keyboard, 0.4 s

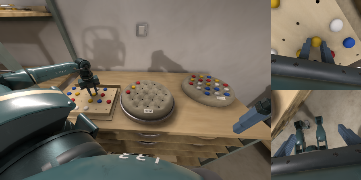R 288 201 68, 0 100 0, 80 0 -59, 110. L -286 418 459, -1 100 -1, 86 1 51, 26. Base. Head 36 40. Camera 473, 0 64 77, 100 0 0

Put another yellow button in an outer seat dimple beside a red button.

L> d1 r33 x25
